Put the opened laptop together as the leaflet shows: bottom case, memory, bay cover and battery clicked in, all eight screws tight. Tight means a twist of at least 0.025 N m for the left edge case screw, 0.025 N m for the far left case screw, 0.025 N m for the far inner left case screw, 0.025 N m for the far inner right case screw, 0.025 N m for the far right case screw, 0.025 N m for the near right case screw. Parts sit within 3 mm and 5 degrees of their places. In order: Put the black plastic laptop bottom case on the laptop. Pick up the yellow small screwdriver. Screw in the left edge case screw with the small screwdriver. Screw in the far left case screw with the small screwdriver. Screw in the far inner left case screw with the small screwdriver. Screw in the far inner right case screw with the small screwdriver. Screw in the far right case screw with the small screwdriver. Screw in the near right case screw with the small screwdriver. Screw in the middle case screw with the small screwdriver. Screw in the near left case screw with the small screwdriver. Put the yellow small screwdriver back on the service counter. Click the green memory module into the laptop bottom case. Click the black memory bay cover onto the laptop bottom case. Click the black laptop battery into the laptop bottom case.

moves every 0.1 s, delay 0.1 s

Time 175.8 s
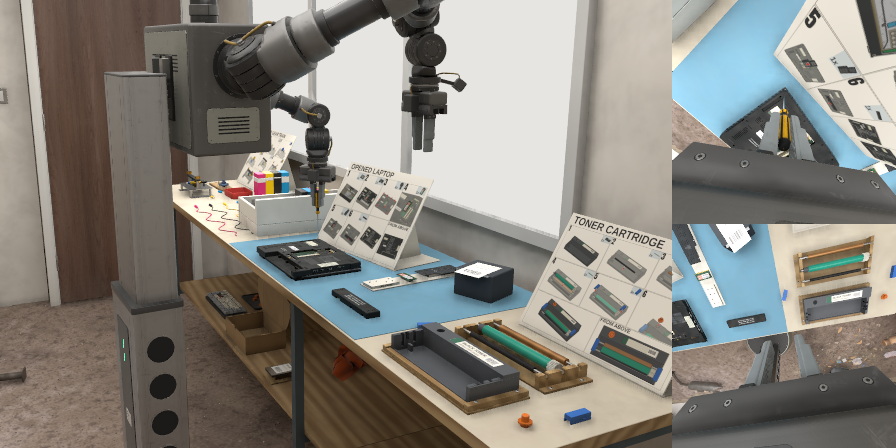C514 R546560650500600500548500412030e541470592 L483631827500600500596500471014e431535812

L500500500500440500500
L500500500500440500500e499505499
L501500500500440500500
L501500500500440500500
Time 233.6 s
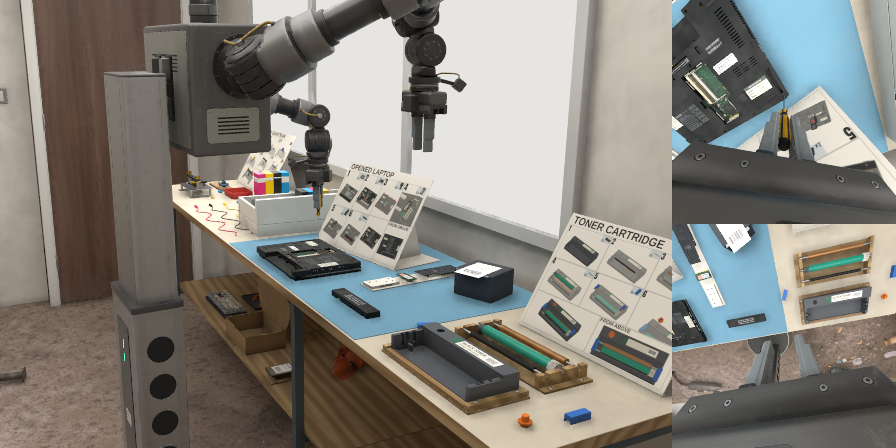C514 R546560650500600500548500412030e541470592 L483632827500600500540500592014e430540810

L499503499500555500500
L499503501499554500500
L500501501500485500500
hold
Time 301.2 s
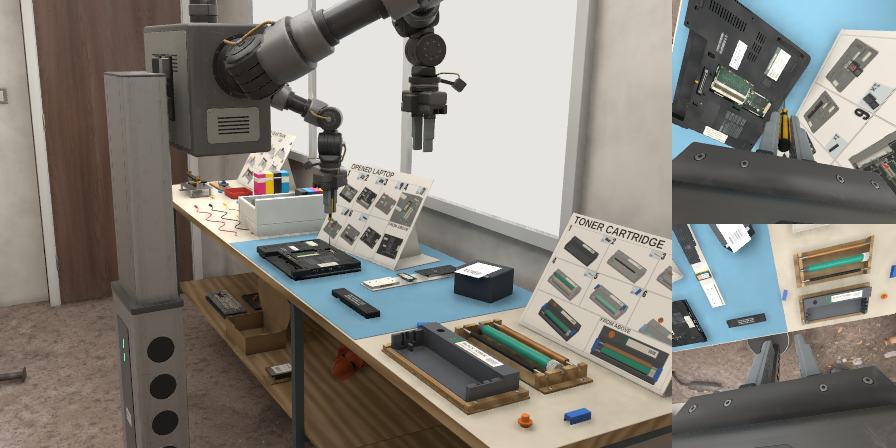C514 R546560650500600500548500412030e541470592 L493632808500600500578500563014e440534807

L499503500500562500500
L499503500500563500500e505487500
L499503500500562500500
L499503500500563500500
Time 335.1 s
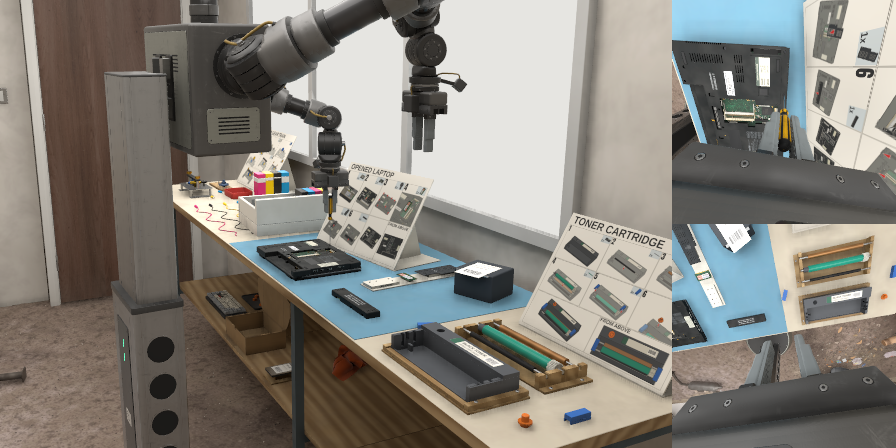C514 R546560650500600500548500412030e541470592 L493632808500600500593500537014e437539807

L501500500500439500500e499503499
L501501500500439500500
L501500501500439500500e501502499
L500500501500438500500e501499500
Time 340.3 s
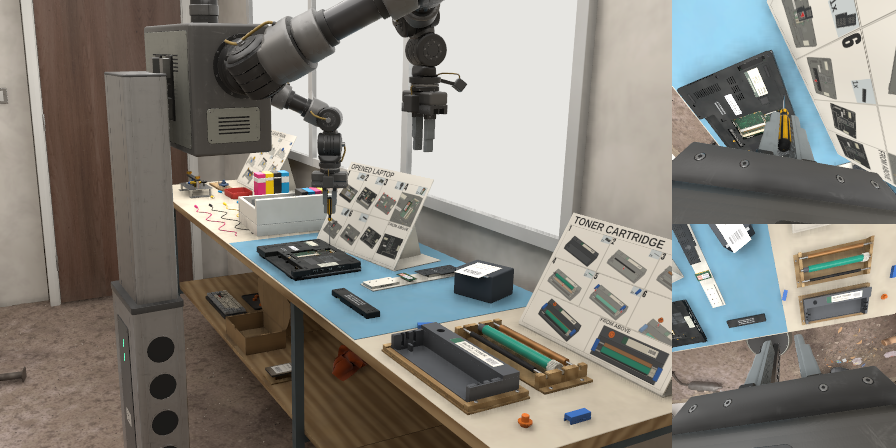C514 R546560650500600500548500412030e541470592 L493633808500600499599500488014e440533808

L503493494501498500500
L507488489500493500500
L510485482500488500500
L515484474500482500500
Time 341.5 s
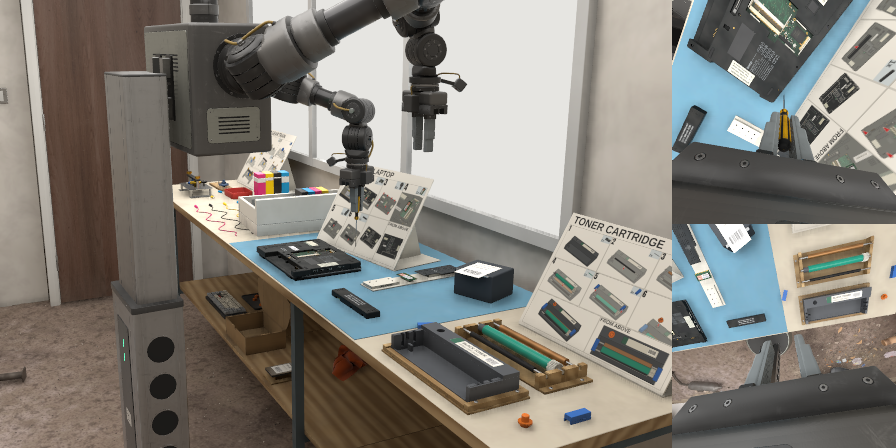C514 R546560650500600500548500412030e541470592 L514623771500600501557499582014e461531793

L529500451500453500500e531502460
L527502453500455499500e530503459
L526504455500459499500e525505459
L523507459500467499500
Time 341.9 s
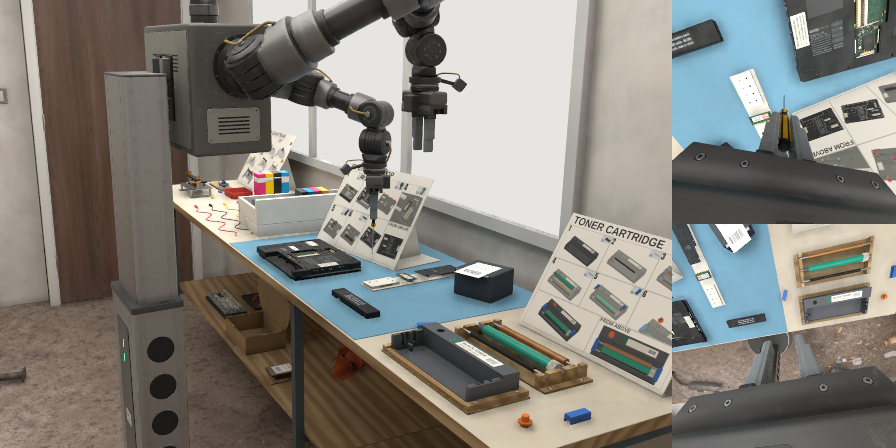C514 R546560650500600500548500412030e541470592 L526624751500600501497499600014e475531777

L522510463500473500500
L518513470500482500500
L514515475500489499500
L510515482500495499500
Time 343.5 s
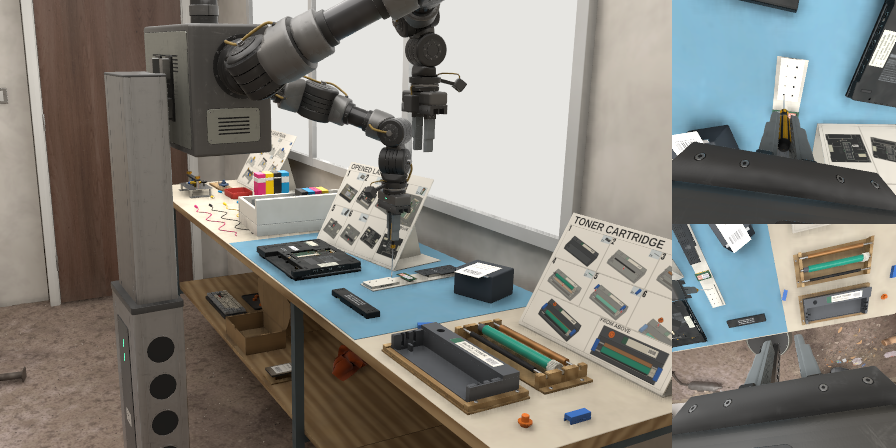C514 R546560650500600500548500412030e541470592 L537634732500600501461499592014e485540749

L502502501
L501504500
L500505500
L499505500
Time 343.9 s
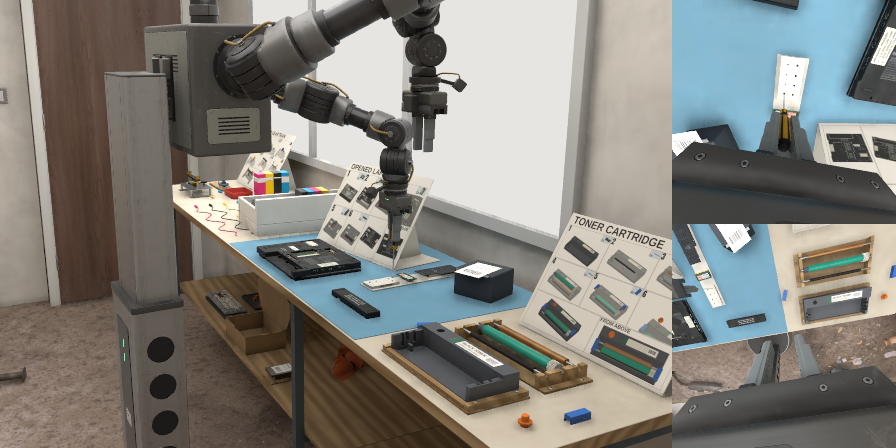C514 R546560650500600500548500412030e541470592 L538634732500600501461500592014e485541747

L500504500
L500503501
L500502500
hold
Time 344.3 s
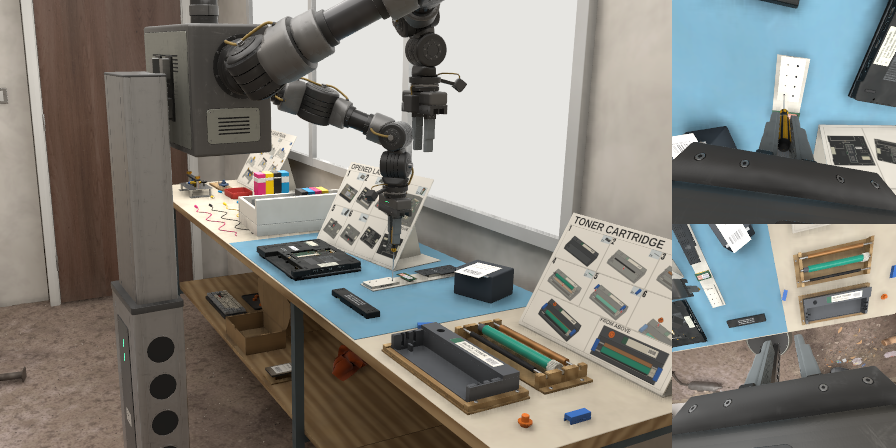C514 R546560650500600500548500412030e541470592 L538636732500600501461499592014e485542746

L500498500
L500495500
L500492501
L500491501
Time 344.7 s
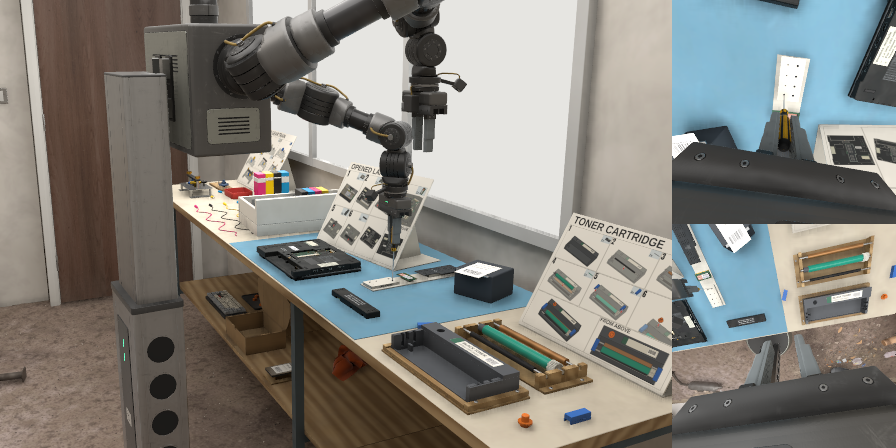C514 R546560650500600500548500412030e541470592 L538635732500600501461499592014e485541747

L499491500
L499491499
L500494499
hold
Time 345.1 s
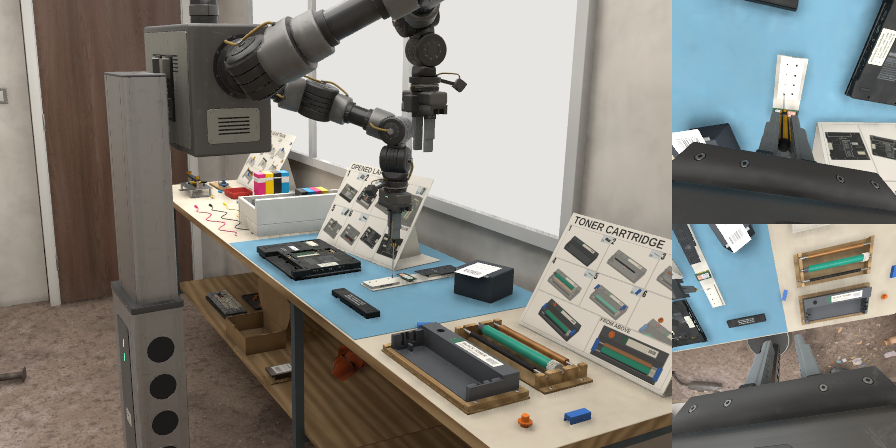C514 R546560650500600500548500412030e541470592 L538632732500600501461500592014e485539749

hold
hold
hold
L499496502
L497493505
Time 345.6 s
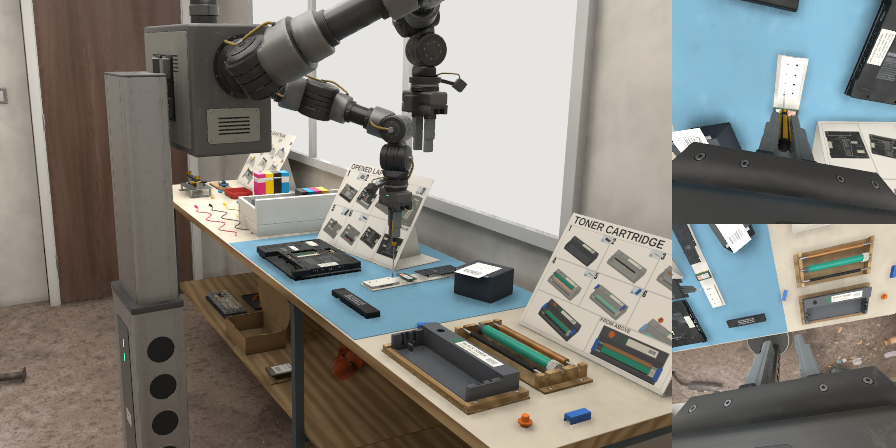C514 R546560650500600500548500412030e541470592 L538631732500600501461499592014e485539749

L493489510
L489487516
L485486524e489489536
L480487532
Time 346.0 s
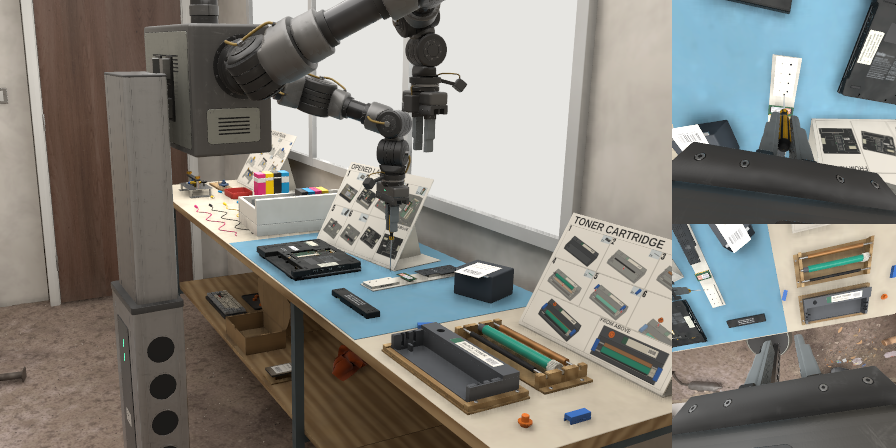C514 R546560650500600500548500412030e541470592 L536628736500600501461499592014e483537756

L476489540499500501500
L473492544e477490546
L472495546e476487544
L471498546e471488543
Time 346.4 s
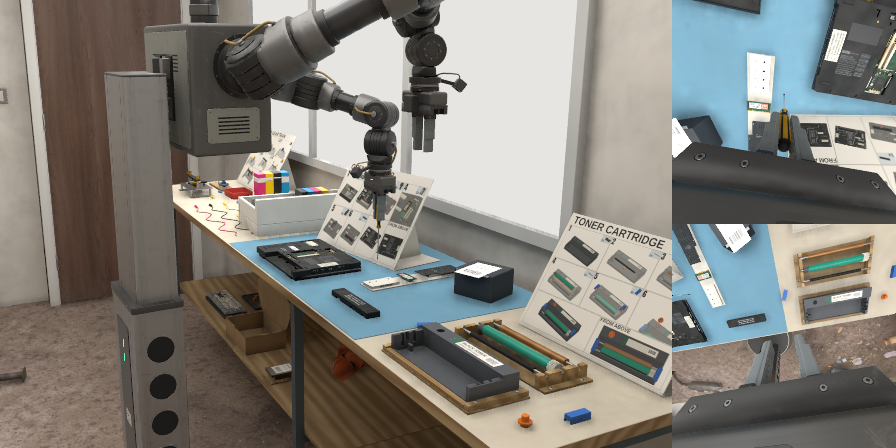C514 R546560650500600500548500412030e541470592 L527623751500600500461500592014e476533774

L471501545
L473501543
L475503540500499500500
L477506537
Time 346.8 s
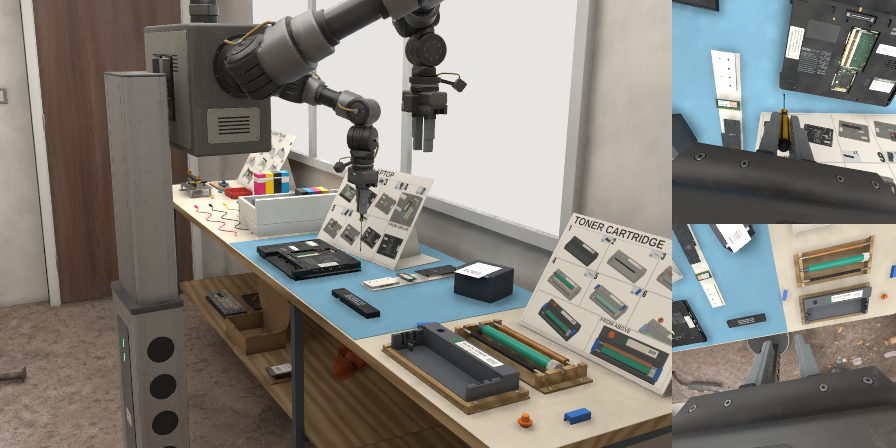C514 R546560650500600500548500412030e541470592 L515623769500600500461500592014e464530790

L479508532
L483509527
L487509521
L491508515
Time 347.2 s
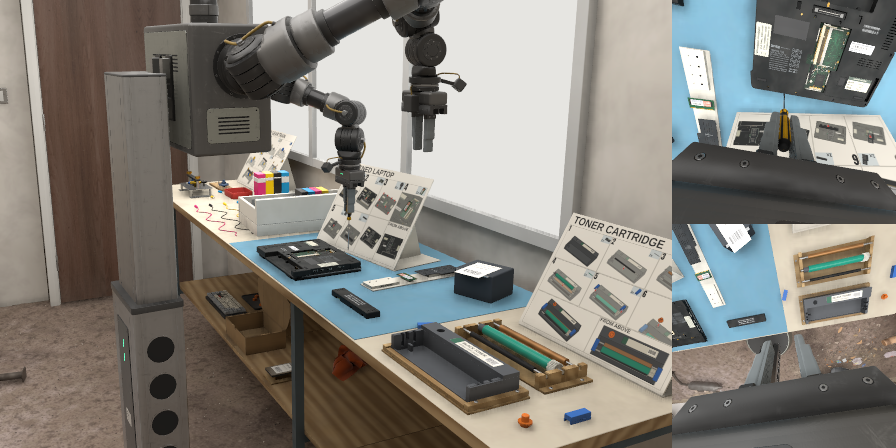C514 R546560650500600500548500412030e541470592 L507626782500600500461500592014e455531799

L494506509
L496503506
hold
L500500501
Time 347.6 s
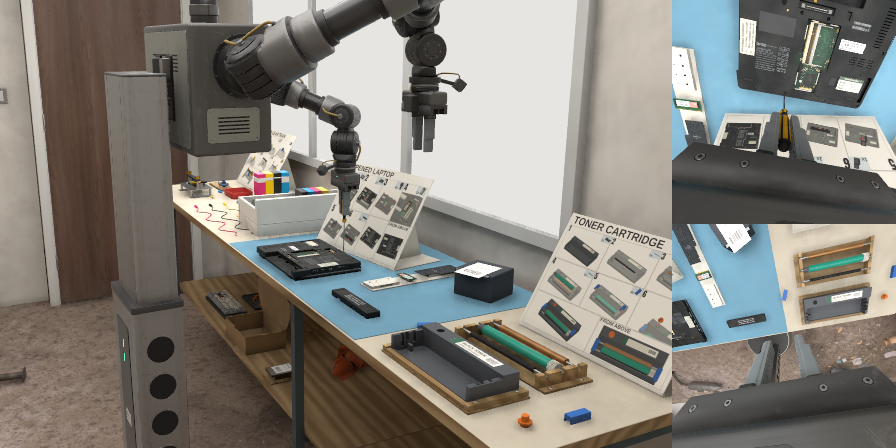C514 R546560650500600500548500412030e541470592 L504629787500600500461500592014e451532801

hold
hold
L500500499
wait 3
L499501500
L499503499
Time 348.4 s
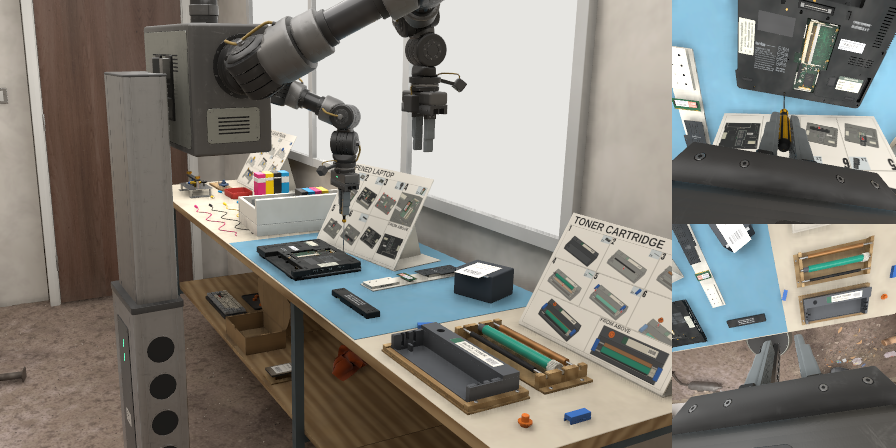C514 R546560650500600500548500412030e541470592 L504629787500600500461500592014e451533801

L499503499
L500502499e502498499
L500502500
hold
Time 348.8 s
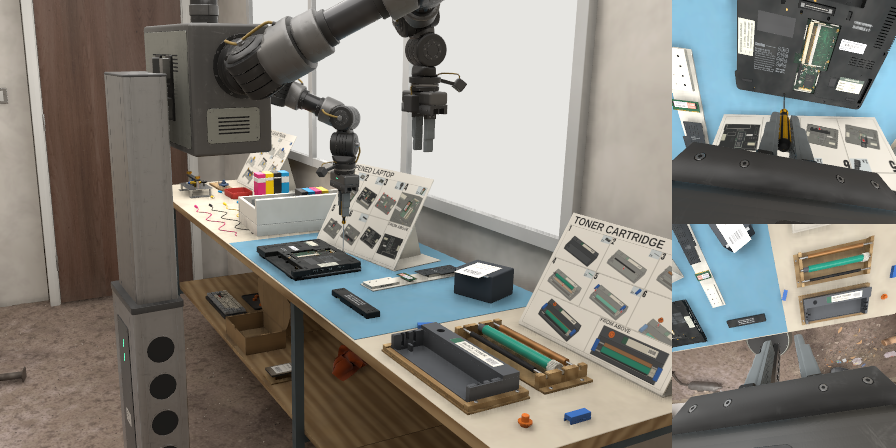C514 R546560650500600500548500412030e541470592 L504630787500600500461500592014e452533800

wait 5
L500500500
L500501500
hold
L499501500
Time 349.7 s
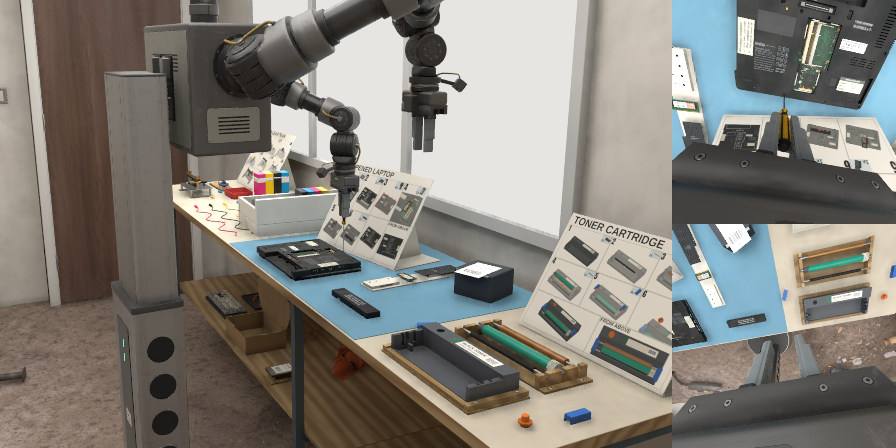C514 R546560650500600500548500412030e541470592 L504630787500600500461500592014e452533800

hold
hold
L500501500
hold
hold
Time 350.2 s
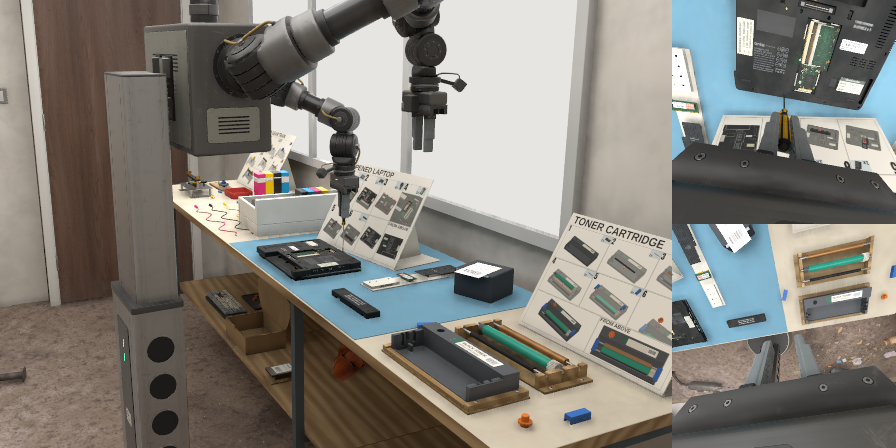C514 R546560650500600500548500412030e541470592 L504631787500600500461500592014e452533800

hold
L500500500
hold
L501501500
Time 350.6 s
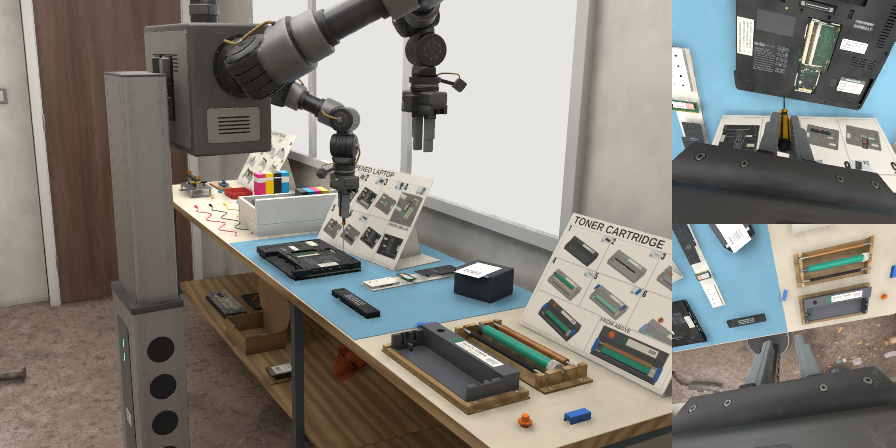C514 R546560650500600500548500412030e541470592 L504631787500600500461500592014e452533800

hold
L500501500
hold
hold
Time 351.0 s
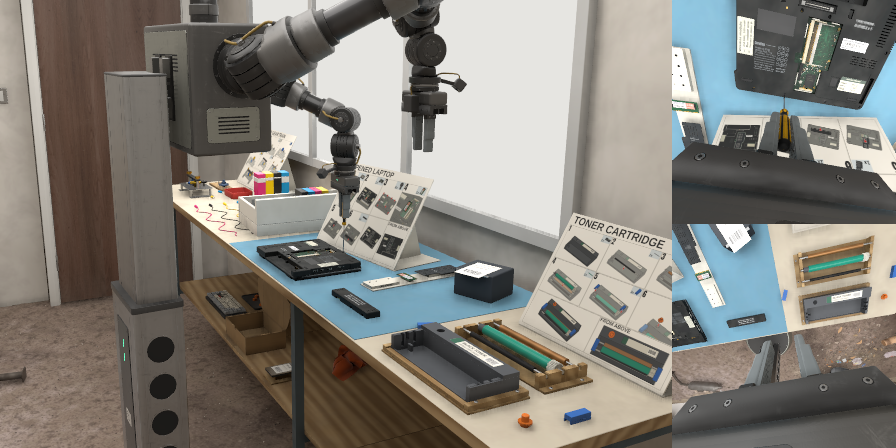C514 R546560650500600500548500412030e541470592 L504631787500600500461500592014e452533800

hold
hold
L500501500
L500502500500504500500
L500503499500521500500
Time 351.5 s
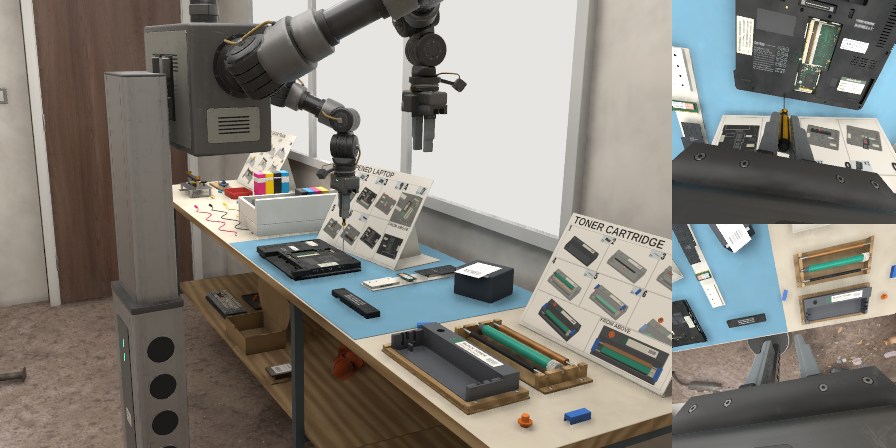C514 R546560650500600500548500412030e541470592 L504631787500600500461500592014e452533800

L500503499500540500500
L500503498500551500500
L500503498500554500500
L499503498500554500500
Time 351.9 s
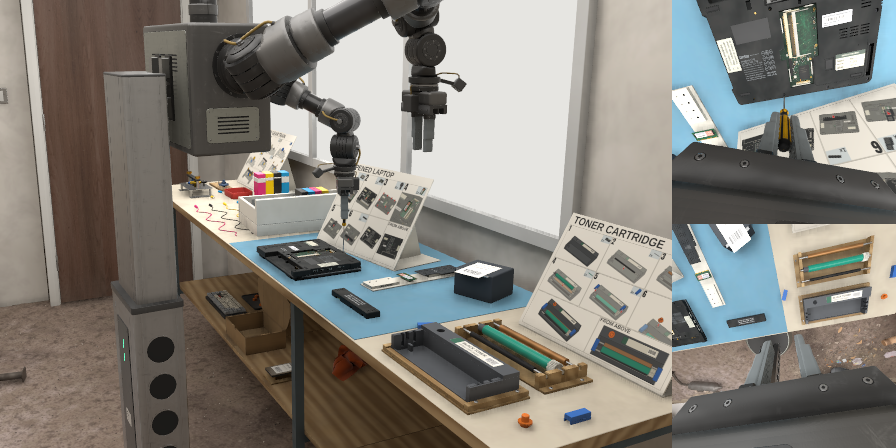C514 R546560650500600500548500412030e541470592 L504631787500600500505500600014e453531799

L499503498500554500500
L499503498500554500500
L499502499499554500500
L498502499499554500500
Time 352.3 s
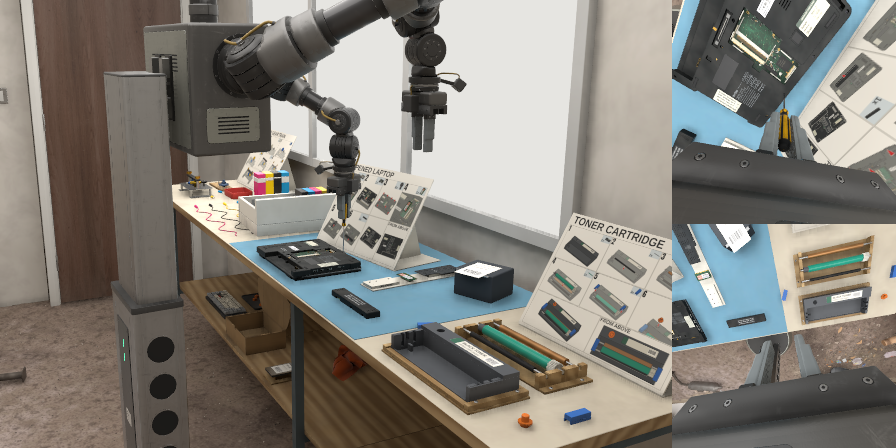C514 R546560650500600500548500412030e541470592 L504631786500600501571499570014e455528799

L498503499500555500500
L498503499500554500500
L499502499500554501500
L498502500500554500500
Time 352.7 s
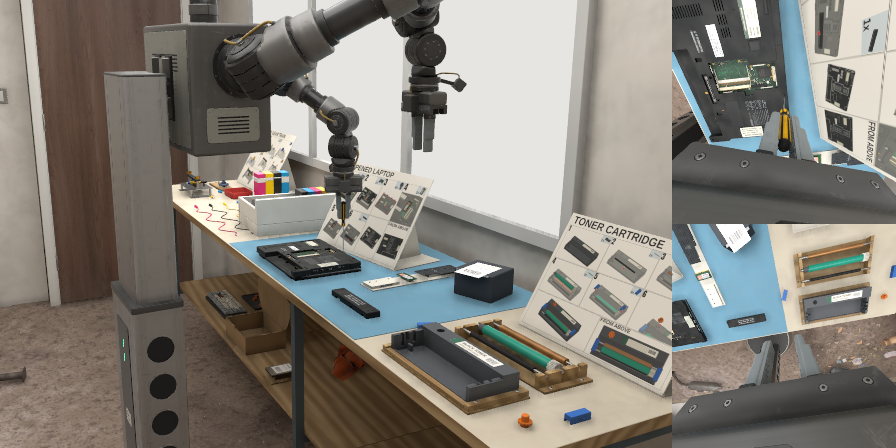C514 R546560650500600500548500412030e541470592 L503631786500600500600500503014e456524798

L498503500500554500500
L498503501499554500500
L499503500500553501500
L498502500500554500500
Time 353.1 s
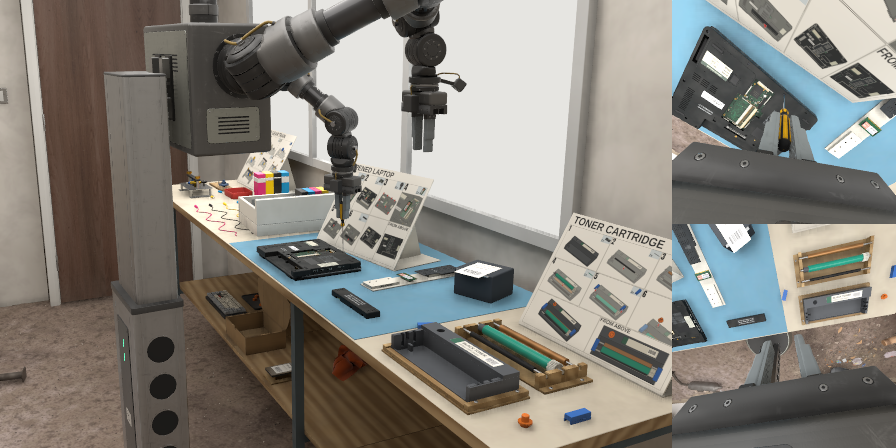C514 R546560650500600500548500412030e541470592 L503631786500600500575500434014e459520797

L498503500500554500500
L500503501499553501500
L500503502499554501500
L499502501500554500500
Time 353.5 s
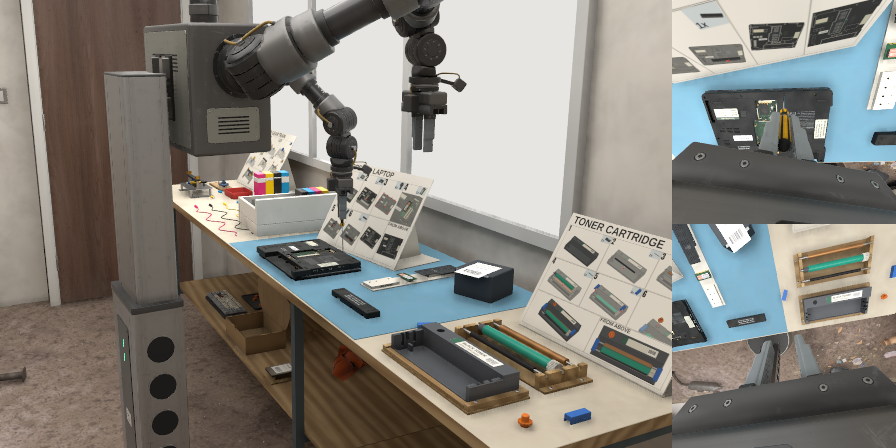C514 R546560650500600500548500412030e541470592 L502631787500600501511501401014e461515795

L499503501500554500500
L501503501500554501500
L501503501500554501500
L500502500500552500500
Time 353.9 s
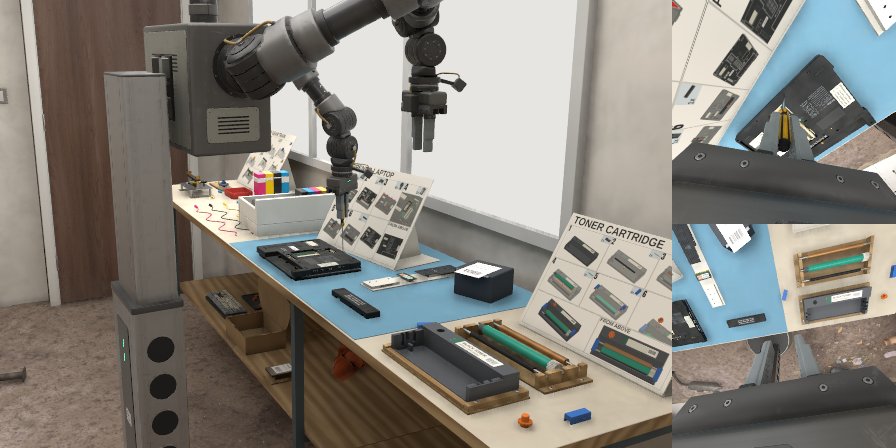C514 R546560650500600500548500412030e541470592 L502632787500600500439500421014e464512792

L500502501499537500500
hold
hold
L499502500500501500500
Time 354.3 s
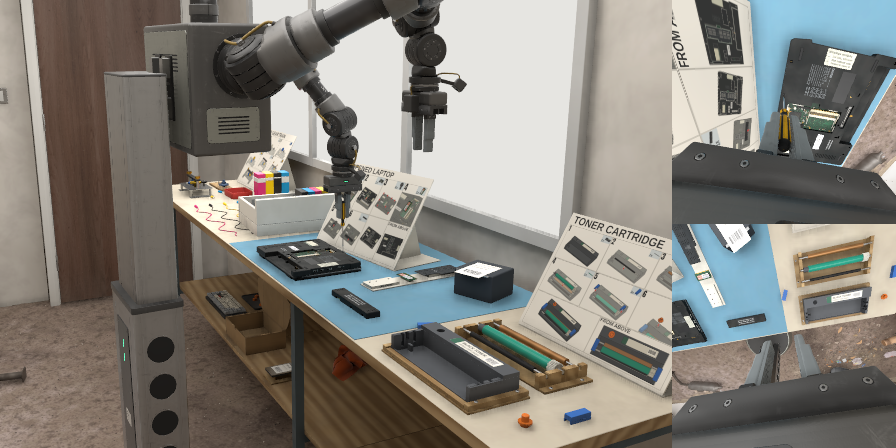C514 R546560650500600500548500412030e541470592 L503632788500600500408500460014e464512792

hold
hold
L500500500e497504504
L500498499500495501500e494507506
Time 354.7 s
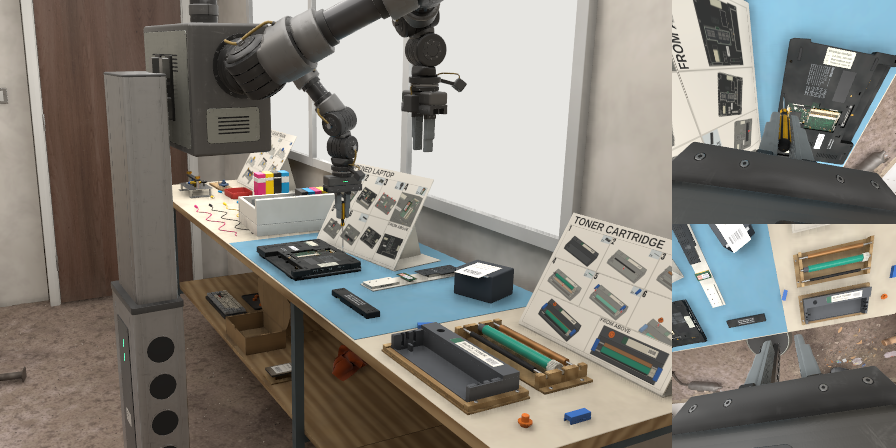C514 R546560650500600500548500412030e541470592 L503632788500600500408500461014e464512792

L499498498500475500500e483518515
L500498499500454500500e477531519
L498499500500443500500
L498500500500440500500
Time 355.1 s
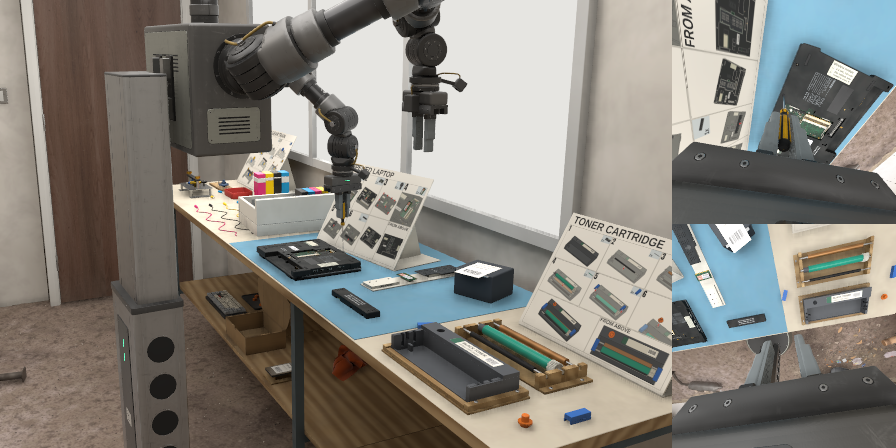C514 R546560650500600500548500412030e541470592 L503631787500600500425500434014e458519797

L500500499500439500500
L500500498500439500500
L500500497500439500500
L500500499500440500500
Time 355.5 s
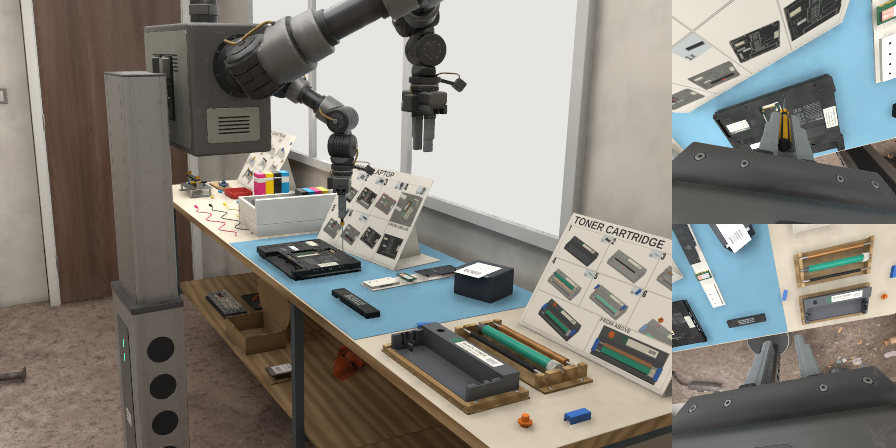C514 R546560650500600500548500412030e541470592 L502631787500600500500500400014e454526800

L500500499500439500500
L501500499500438500500
L501500499500439500500e499509499
L501500499500440500500
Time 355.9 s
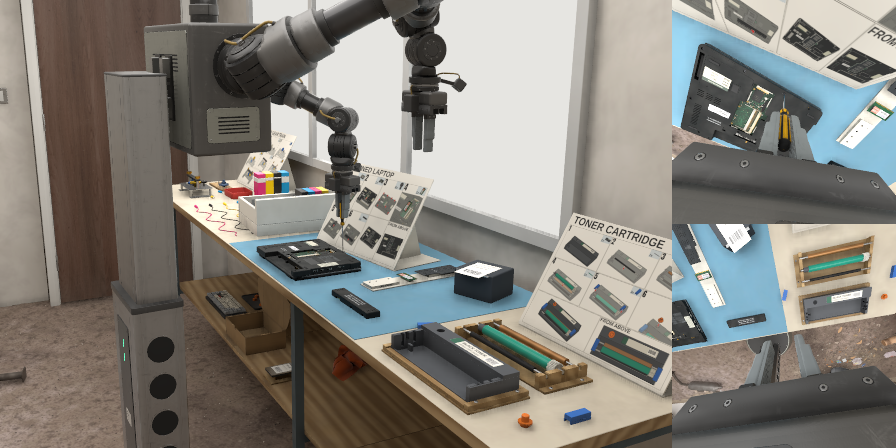C514 R546560650500600500548500412030e541470592 L503631786500600500576500435014e451532801

L502500499500439500500
L502500500500439501500
L501500501500440500500
L502500501500440500500e497509499
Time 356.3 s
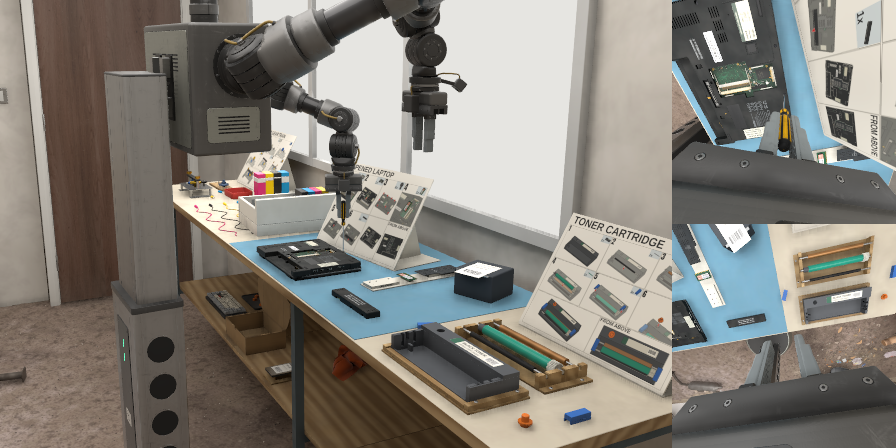C514 R546560650500600500548500412030e541470592 L503631786500600500599500515014e450537800

L501501501500439500500e500503499
L501500501500438500500
L501500501500439500500e500499500
L500500501500440500500
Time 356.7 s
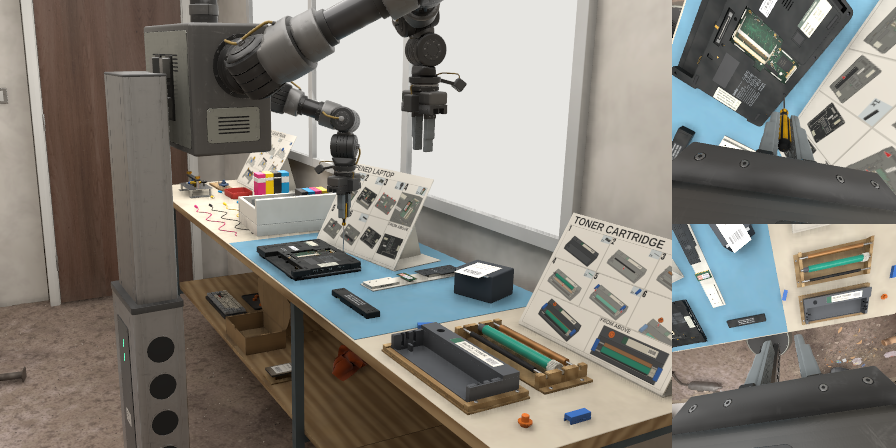C514 R546560650500600500548500412030e541470592 L504631787500600500554500584014e450539800

L500500502500439500500e501498500
L499501501500442500500
L500502501500462500500e499500500
L500504500500488500500
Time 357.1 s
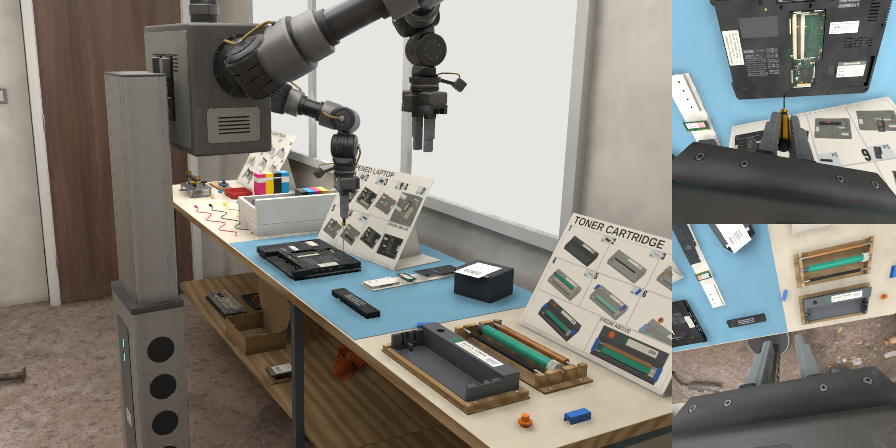C514 R546560650500600500548500412030e541470592 L504631787500600500474500596014e450539800

L500503499500521500500
L500503498500546500500
L500503498500559500500
L500503499499562500500
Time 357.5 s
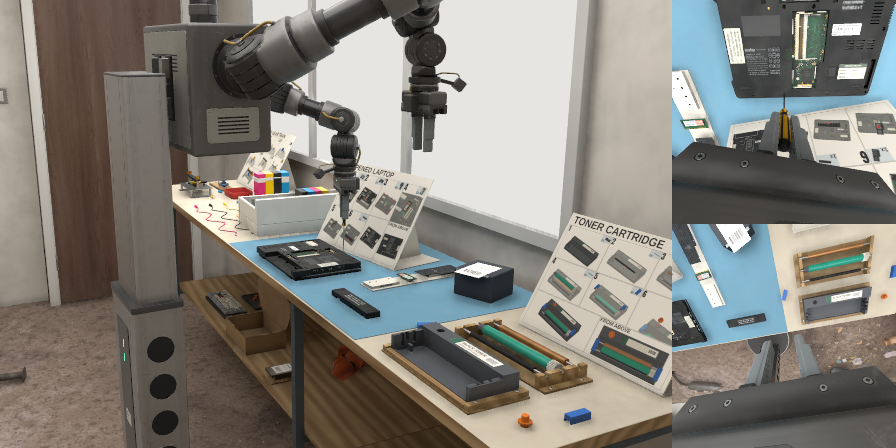C514 R546560650500600500548500412030e541470592 L504632787500600501490499599014e450538800

L499503499499563500500
L499503498500562500500
L499503497501562500500
L499503499500562500500
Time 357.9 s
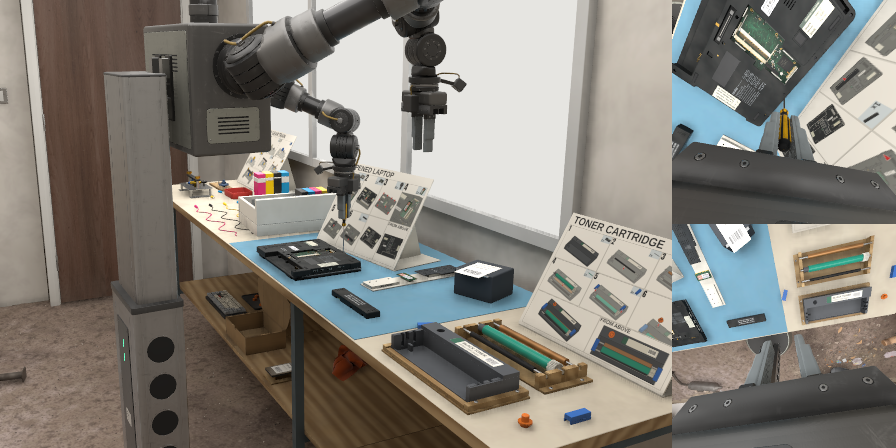C514 R546560650500600500548500412030e541470592 L504632787500600500568500573014e452534800

L498503500499563500500e507486499
L498503500499563500500
L498503499500563500500
L498503500500563500500
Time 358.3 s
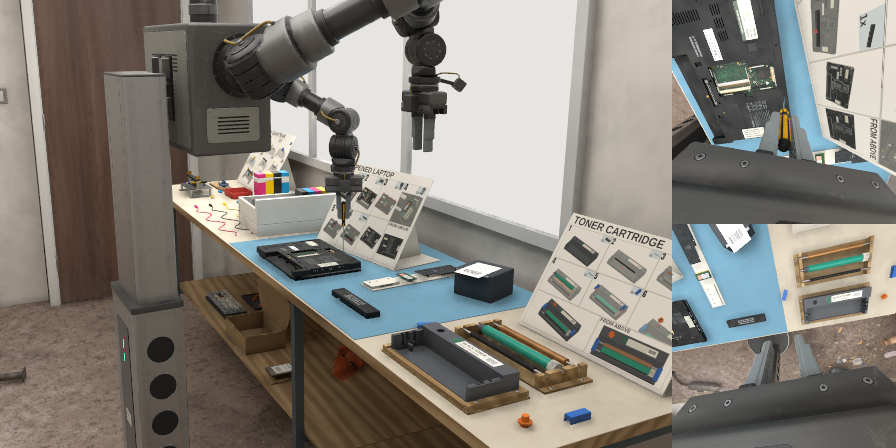C514 R546560650500600500548500412030e541470592 L503632786500600500600500497014e454529800

L498503500500563500500
L498503500500563500500
L498503501500562500500
L498503501500562500500e503496499
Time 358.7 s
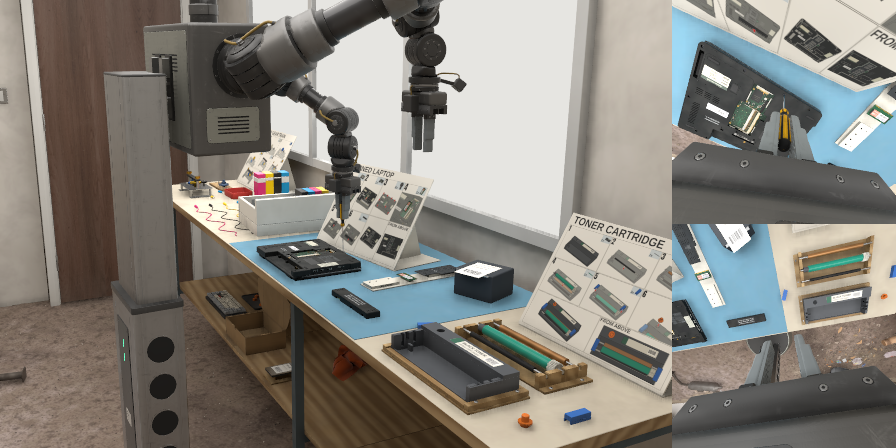C514 R546560650500600500548500412030e541470592 L503632786500600500562500422014e456524799

L499503501500562500500e500500500
L500503501500562501500e498504500
L501503502499563501500e500503499
L500503502499562500500e501502500
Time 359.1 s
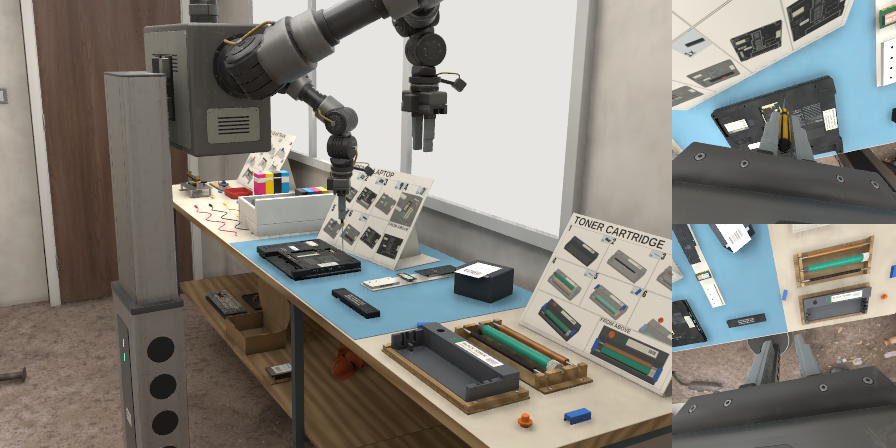C514 R546560650500600500548500412030e541470592 L502632787500600501482501402014e457522798

L500503501500562500500e500502500
L501503501500559500500e501502499
L500503500500538500500
L500503500500517500500
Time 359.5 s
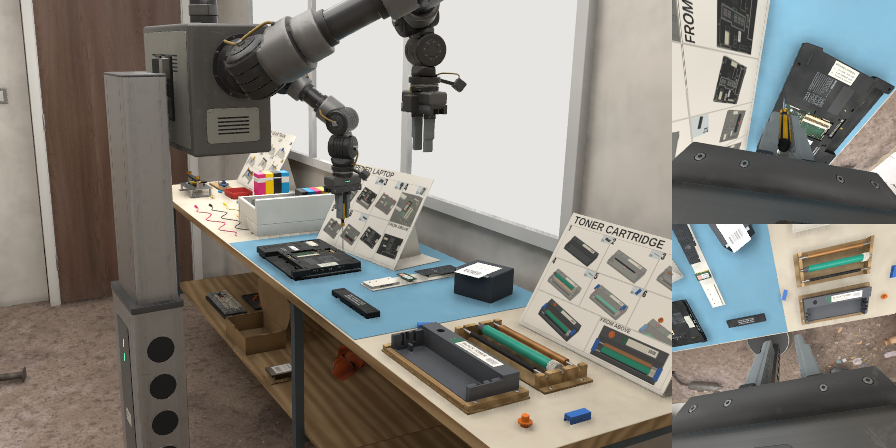C514 R546560650500600500548500412030e541470592 L503632788500600500415500448014e457523798

hold
hold
hold
L500500500
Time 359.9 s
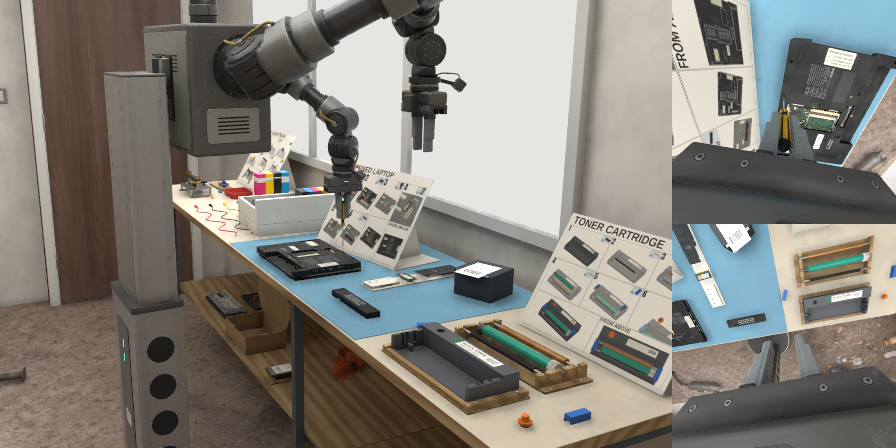C514 R546560650500600500548500412030e541470592 L503632788500600501408500460014e457522798

L499498501499497500500
L499497500499477500500
L499498499500455500500
L498500499500443500500
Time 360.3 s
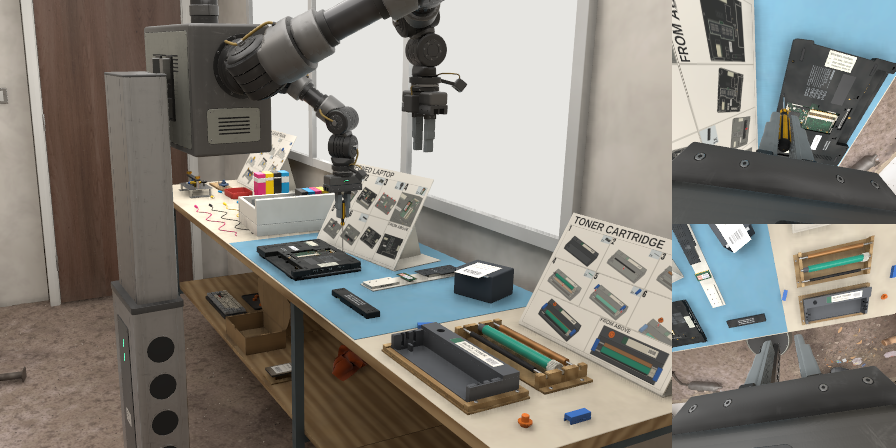C514 R546560650500600500548500412030e541470592 L503631788500600500414500449014e456522799

L498500499500440500500
L499500498500439500500
L500500497501438500500
L500500499500438500500
